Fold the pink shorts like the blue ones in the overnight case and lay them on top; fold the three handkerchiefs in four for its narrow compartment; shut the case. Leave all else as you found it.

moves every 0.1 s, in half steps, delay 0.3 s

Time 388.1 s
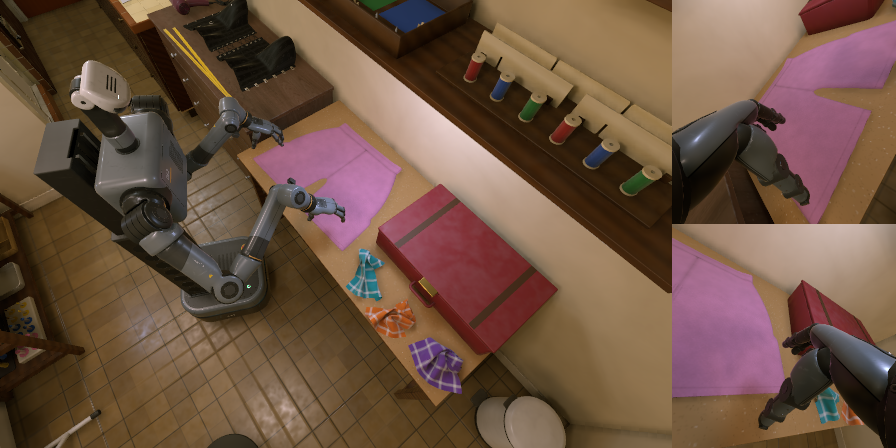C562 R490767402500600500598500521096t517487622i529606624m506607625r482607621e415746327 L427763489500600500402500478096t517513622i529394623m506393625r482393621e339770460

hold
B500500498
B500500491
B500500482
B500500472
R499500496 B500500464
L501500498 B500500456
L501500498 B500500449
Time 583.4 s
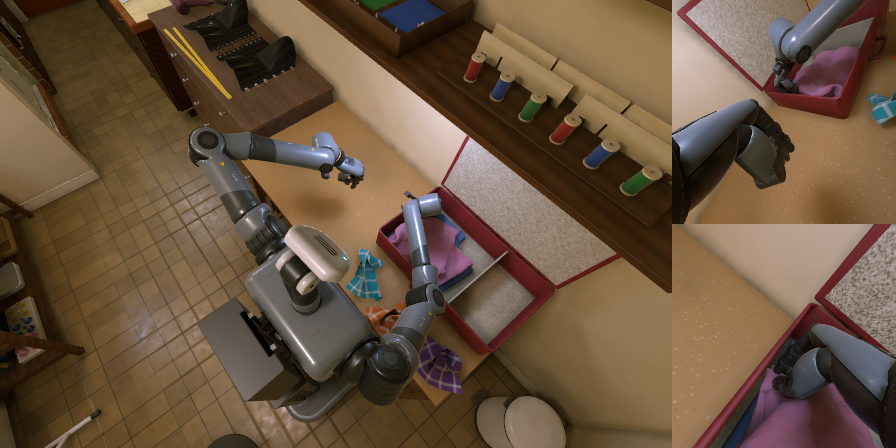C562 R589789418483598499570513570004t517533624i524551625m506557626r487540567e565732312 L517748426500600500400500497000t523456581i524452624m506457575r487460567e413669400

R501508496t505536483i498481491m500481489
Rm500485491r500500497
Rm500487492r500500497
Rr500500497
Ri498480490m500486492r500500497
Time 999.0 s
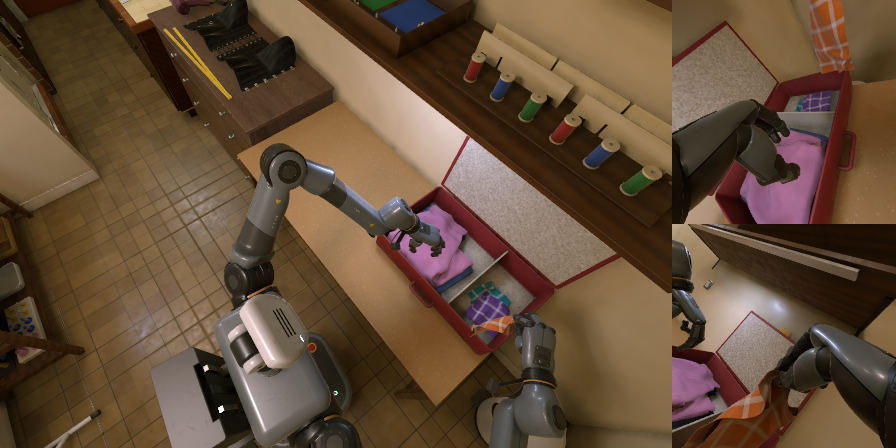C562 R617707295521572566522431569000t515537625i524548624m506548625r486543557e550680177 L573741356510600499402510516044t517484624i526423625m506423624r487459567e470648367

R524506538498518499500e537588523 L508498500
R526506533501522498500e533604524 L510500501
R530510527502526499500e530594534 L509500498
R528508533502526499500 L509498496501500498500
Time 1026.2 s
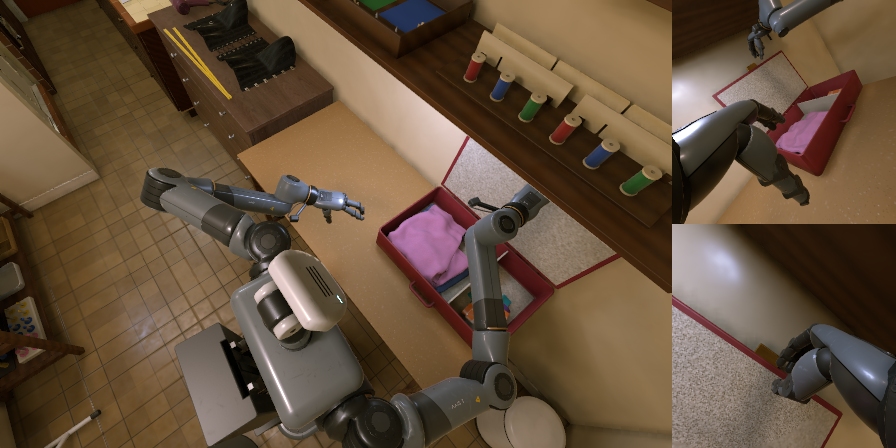C562 R635685374559569543556427540020t517528624i525565625m506565625r487540566e583696259 L508739386543590498410543506096t517513622i529394623m506393625r487459567e397663362

hold
hold
R505494510
R518496524499498502500t500496500i500504500m500504500
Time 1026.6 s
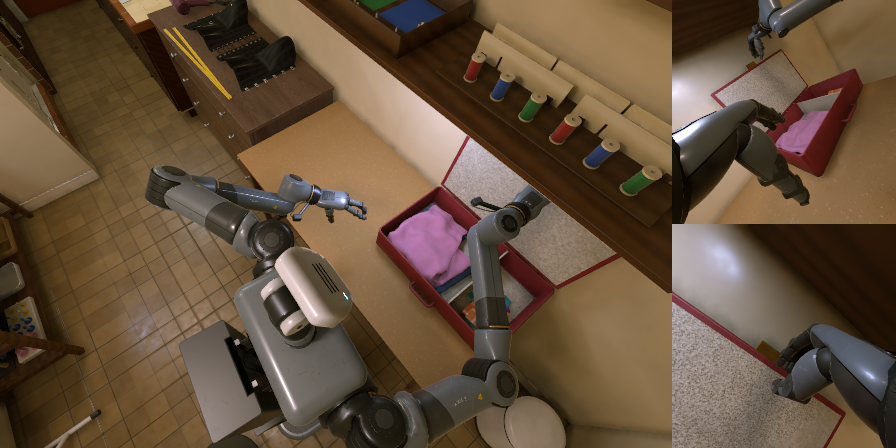C562 R639687375558570542556428541020t517528624i525565625m506565625r487540566e583697258 L511740388542591497409542506096t517513622i529394623m506393625r487459567e398663362

R519494528
R513490527499498502500
R510488524
R512488522498498499500m500501500
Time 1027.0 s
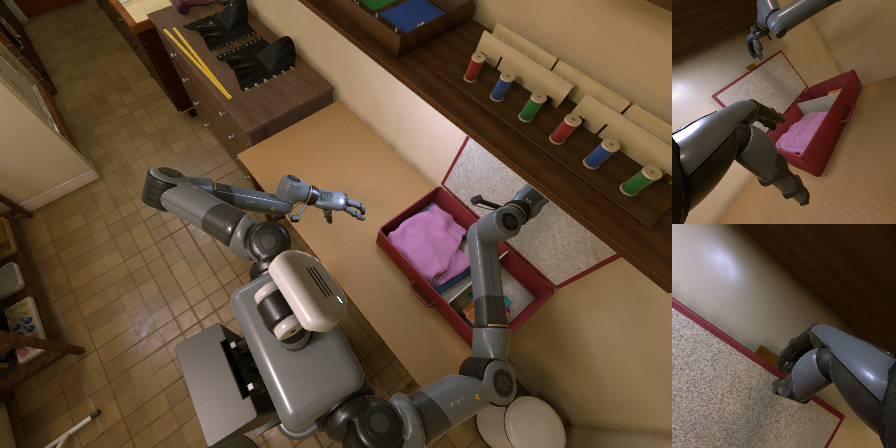C562 R639685377558570542556428541021t517528624i525566625m506566625r487540566e583695261 L510739387542591497410542506096t517513622i529394623m506393625r487459567e397663362

R521492521
R527498522499500502500
R529500521
R524498517499500502500
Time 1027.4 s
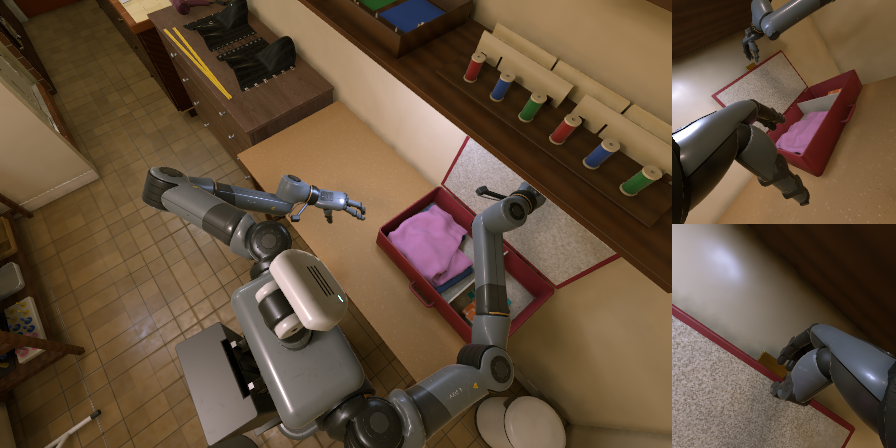C562 R642683382557571542556429543028t517525624i525569625m506569625r487540566e581692267 L510739387542591497410542506096t517513622i529394623m506393625r487459567e398663362

R512496508
R504498501
hold
hold
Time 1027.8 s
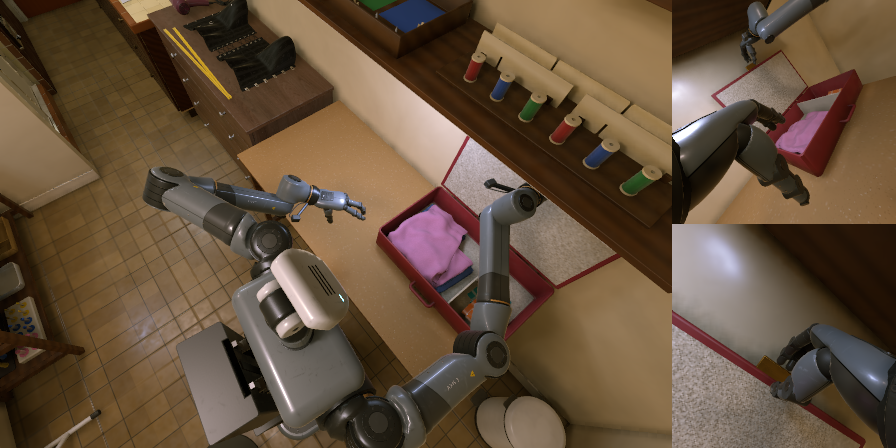C562 R648683387556572542557430543028t517524624i525569625m506569625r487540566e579688273 L510739387542591497410542506096t517513622i529394623m506393625r487459567e398663362

hold
hold
hold
hold
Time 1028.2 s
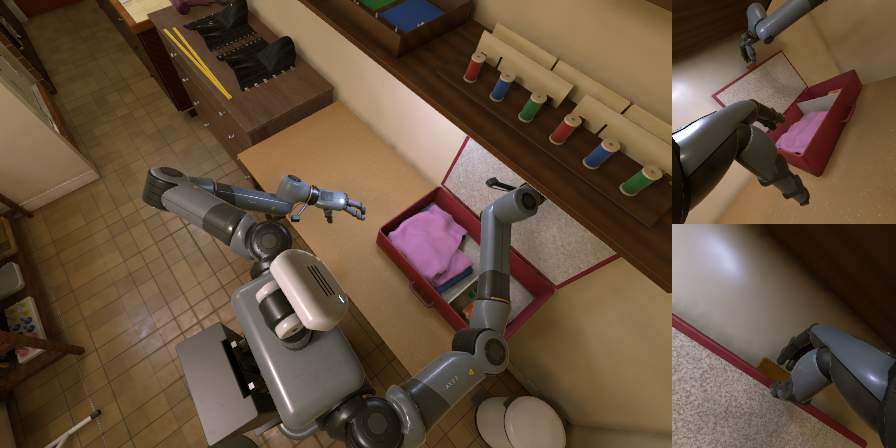C562 R648683387556572542557430543028t517524624i525569625m506569625r487540566e578687274 L510739387542591497410542506096t517513622i529394623m506393625r487459567e398663362

R501498498
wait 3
R501500502
R505500504
R507500506
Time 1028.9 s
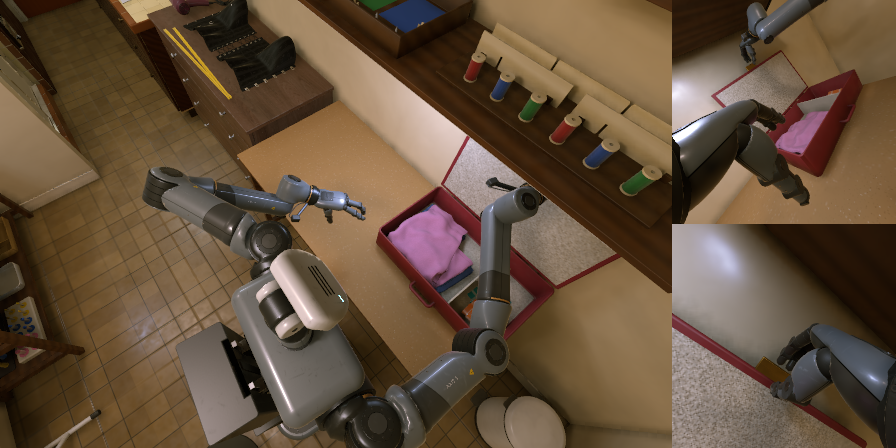C562 R648683387556572542557430543028t517524624i525569625m506569625r487540566e579687274 L510739387542591497410542506096t517513622i529394623m506393625r487459567e398663362

R508502507
R508502507
R508500507
R508500507
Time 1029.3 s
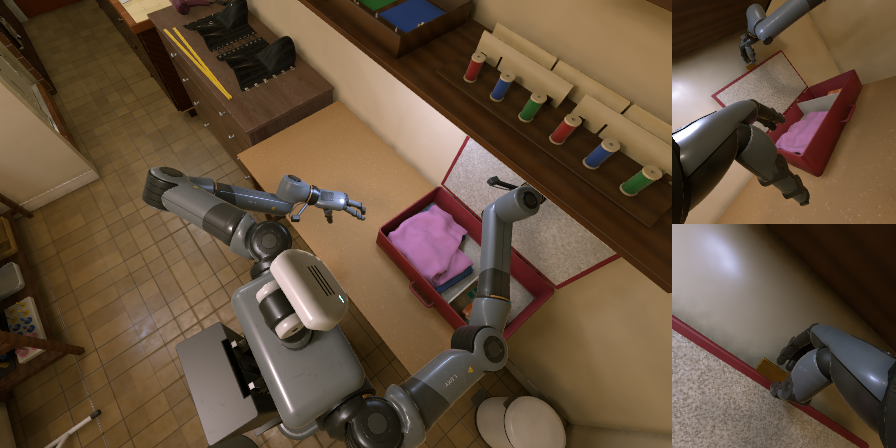C562 R650683388556572542557430543028t517524624i525569625m506569625r487540566e578687275 L510739387542591497410542506096t517513622i529394623m506393625r487459567e398663362

R508500507
hold
R502500501
hold
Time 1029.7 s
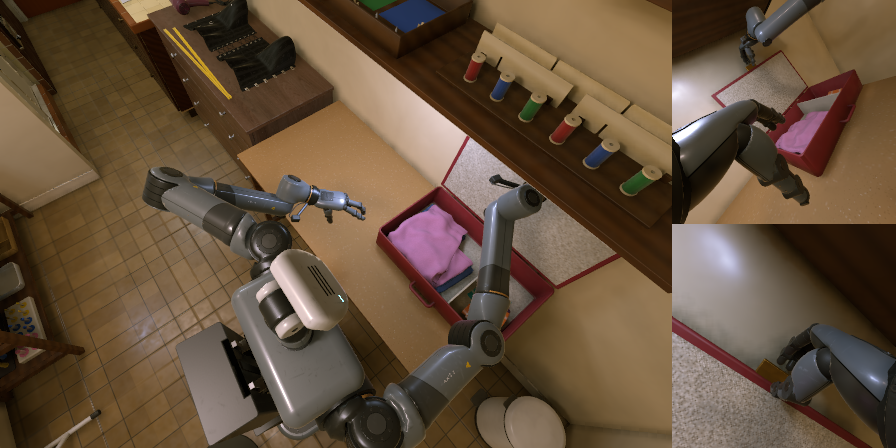C562 R652683390556572542557430543028t517524624i525569625m506569625r487540566e576685278 L510739387542591497410542506096t517513622i529394623m506393625r487459567e398663362

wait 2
R502498501
R505498504498500499500
R507502504498500501500
R503506503497500503500
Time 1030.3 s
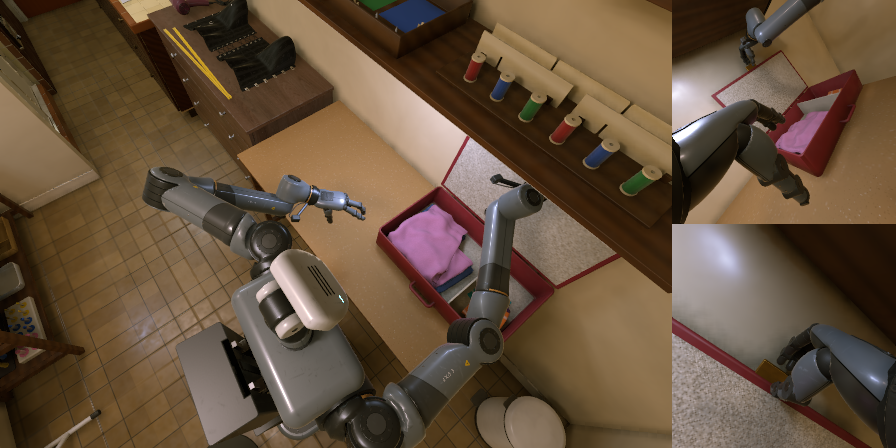C562 R652683390556572542557430543028t517524624i525569625m506569625r487540566e576685279 L510739387542591497410542506096t517513622i529394623m506393625r487459567e398663362

R502508501497500503500
R502506501497500503500
R500506500499500504500
R500508500499500504500
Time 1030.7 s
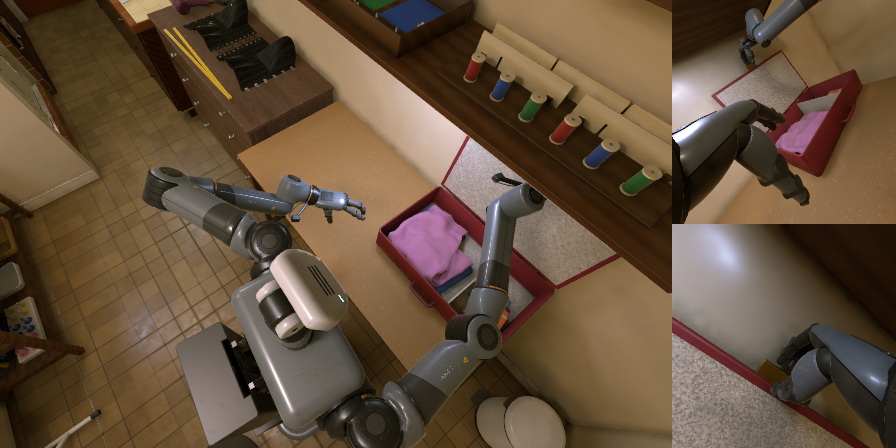C562 R653684391555573541558432544028t517524624i525569625m506569625r487540566e575684281 L510739387542591497410542506096t517513622i529394623m506393625r487459567e398663362

R502510501497500503500i500500499
R500500500500500500500i500499499
R502500501500500500500i500498499m500498500
hold
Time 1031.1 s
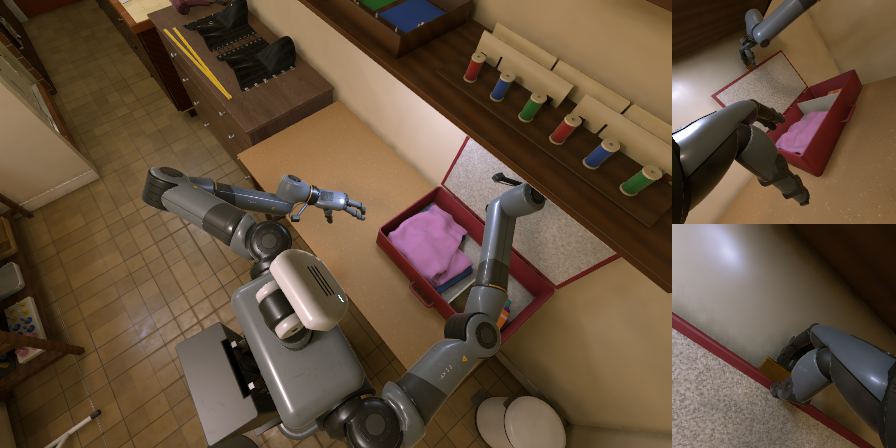C562 R653685391553575540560434545029t517524624i526570625m506570625r487540566e574683282 L510739387542591497410542506096t517513622i529394623m506393625r487459567e398663362

Ri500498500m500498500
hold
Rm500498499
Ri500498500m500498499
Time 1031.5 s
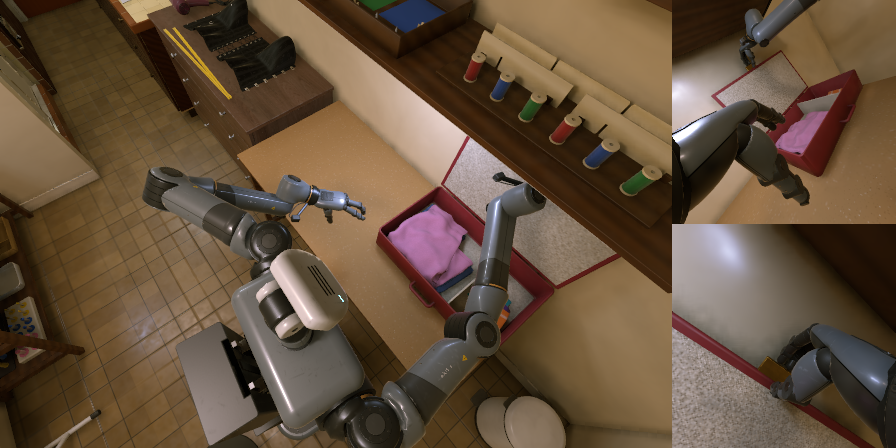C562 R653685391553575540560434546029t517524624i526570624m506570625r487540566e574683282 L510739387542591497410542506096t517513622i529394623m506393625r487459567e398663362

R499502498
R495500494499500502500
R492502493
R490502491
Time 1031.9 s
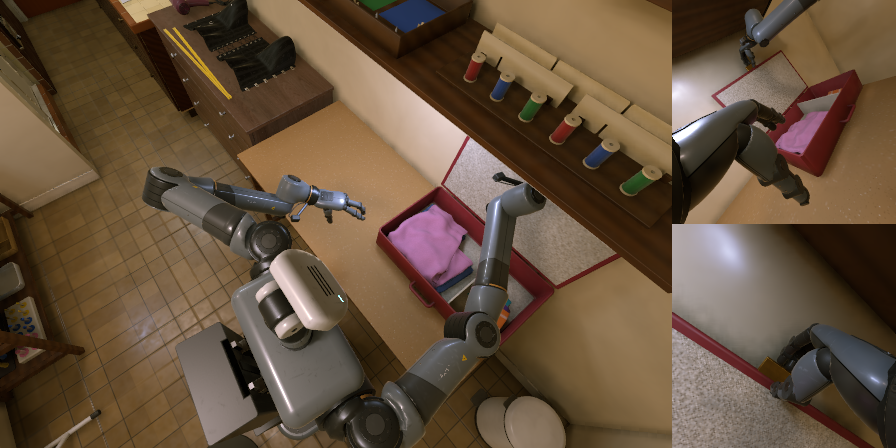C562 R653685391553575540560434546029t517524624i526569625m506569624r487540566e574683282 L510739387542591497410542506096t517513622i529394623m506393625r487459567e398663362

R488502490m500498500
R484502489
R485502487
R483502487
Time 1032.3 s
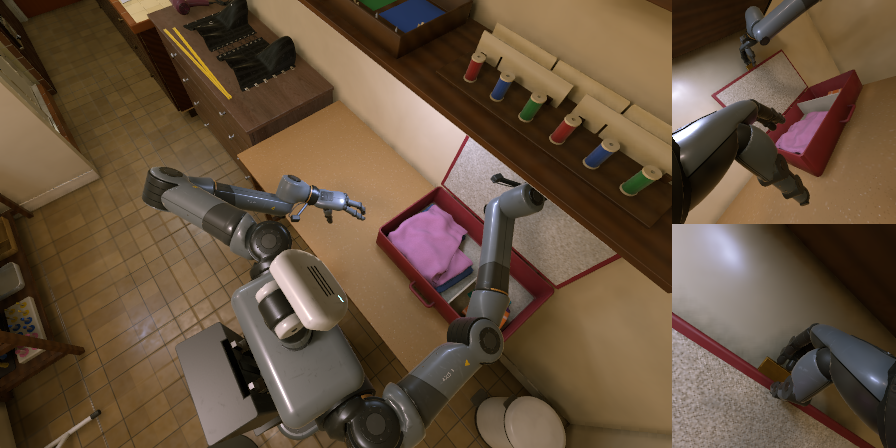C562 R651684389552575540560434546028t517524624i526569625m506569624r487540566e576684279 L510739387542591497410542506096t517513622i529394623m506393625r487459567e398663362

R483502487
R483504487
R483504487
R483504487
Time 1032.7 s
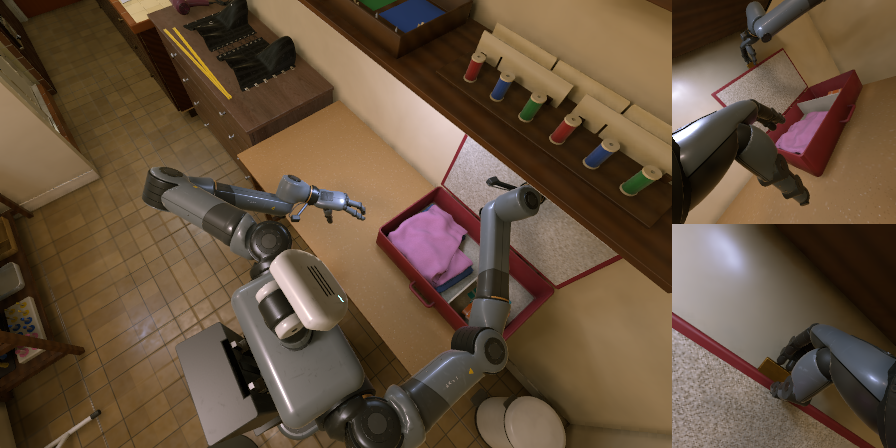C562 R647684386552575540560434546028t517524624i526569625m506569625r487540566e578687275 L510739387542591497410542506096t517513622i529394623m506393625r487459567e398663362

R483504487
R483504487
R483504487i500499499
R484504489
